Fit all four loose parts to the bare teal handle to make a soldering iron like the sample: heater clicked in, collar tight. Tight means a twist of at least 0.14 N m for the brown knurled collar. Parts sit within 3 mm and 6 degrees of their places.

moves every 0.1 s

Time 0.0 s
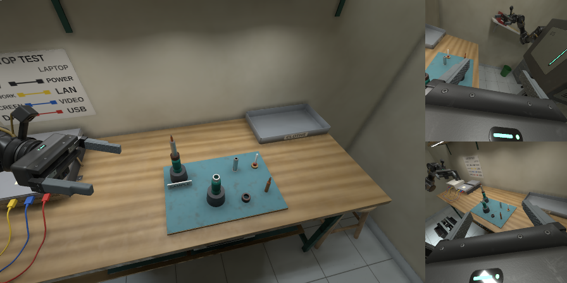C544 R607568310423524559560494580110e653585214 L448576313598517494498481402110e356597266

R500500500500500500490 L500500500500500500495
R495506503 L505507503501498500500
R488515508499501499474 L513517507501494501487
R480525515498502498500 L523529512502489501500
R473533521497503498481 L530539516503486502493
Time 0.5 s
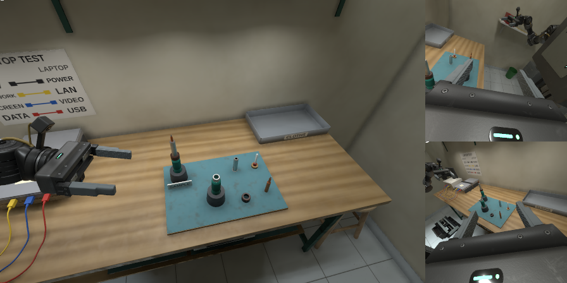C544 R601575315425526560561495579077e652586215 L455585317598518505508483402091e359602265

R469538523497503498500 L533545518504484502500
R467541524497503498483 L534546519504483502492
R468540525497503497500 L534546518504482502500
R468540525496503497489 L534546518504482502492
R469540527496503497500 L534547519504483502500
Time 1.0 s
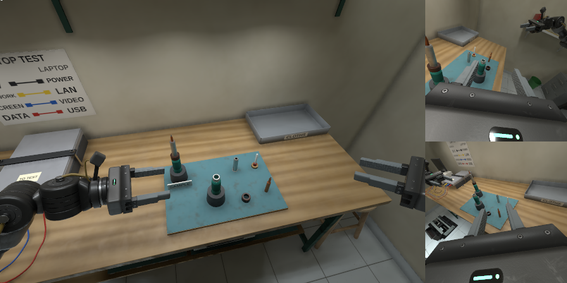C544 R585596327429533562565497576043e654585224 L472608326592519534537491407074e375623260

R470539529496504497494e494517538 L534547519504483503492e558546476
R471538532496505496500e485532544 L534547519504482503500e567545468
R471537534495505496497 L534546518504482502495
R471536535495504496500 L533547518503484502500
R471535536494504496500 L532547519503486502500
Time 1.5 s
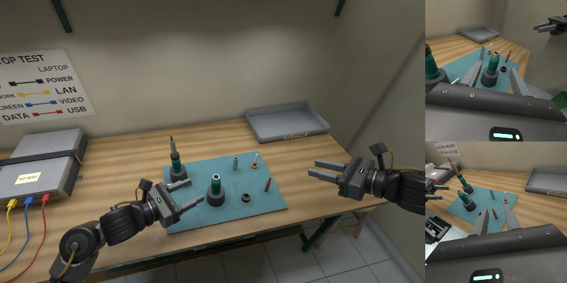C544 R570614344436542564570499572034e646599246 L489631336578519560561498421061e408643244

R472534538494505495500 L528541518502489502500
R473533539494505495500 L521531515
R473533540494505495500 L512519510
R473533540494506495500 L504508505500499500500
R474533539494506494500 L500502501
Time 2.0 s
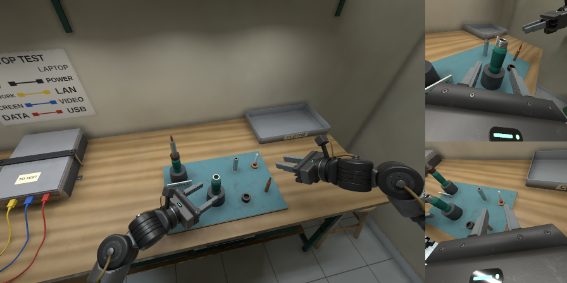C544 R556632364445554564576500565034e629612268 L497642341573519566567500426061e426647238

R475532538494506495500
R479527533495505496500
R483521526496504496500
R490513516
R496505506499501499500
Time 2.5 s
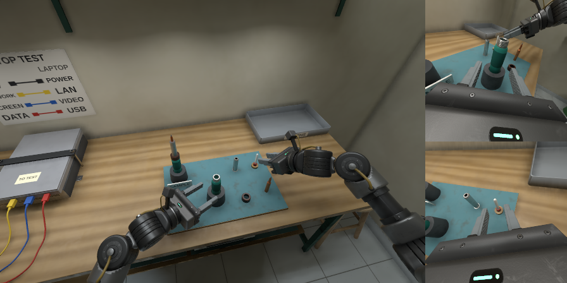C544 R548643377453562563580500560034e614615282 L497643341573519566567500426061e426647238

R500501500
hold
hold
R496504506500500500497 L506502506500500500495
R492509511500500500496 L512503511500500500489
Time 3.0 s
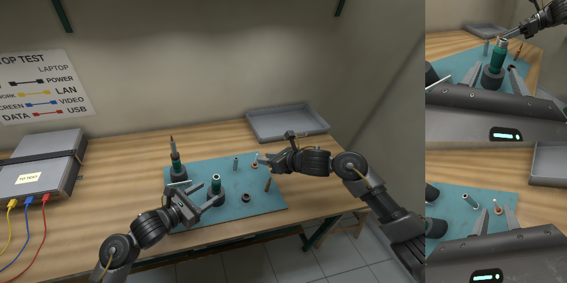C544 R547644378453562563580500560030e613615283 L499643342573519566567500426057e426647239

R489512515 L518504515
R489512516 L518504516500500500496
R489511515 L517504514e518500512
R491510512 L513503511
R494505507 L508501507
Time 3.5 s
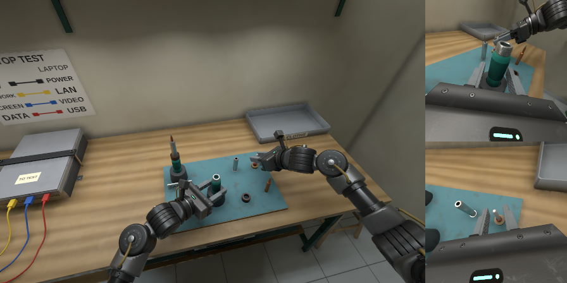C544 R541650385453562562580500560030e606616288 L506645349573519566567500426046e434647245

hold
hold
R500500499500500500470 L499500499500500500460
L499500499500500500460
L500500500500500500460
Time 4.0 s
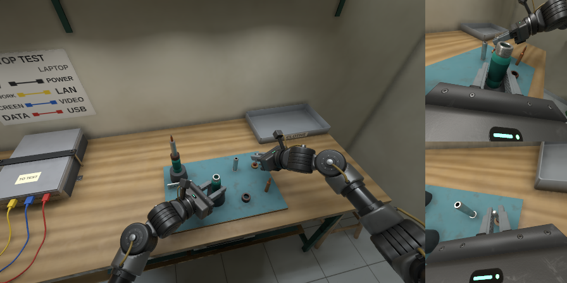C544 R541650386453562563580500560008e605616288 L507645349573519566567500426029e435647246

L500500500500500500466
hold
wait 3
R500487500e500498502
R498474498
R487466488
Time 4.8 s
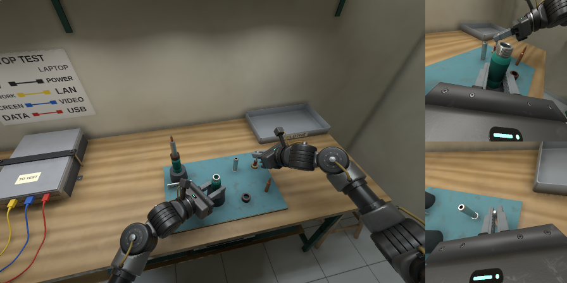C544 R541645385453562563580500560007e605615289 L507645349573519566567500426029e435647246

R474467477500499500500
R465470469500498500500
R463472467
R461473465500498500500
R461473466
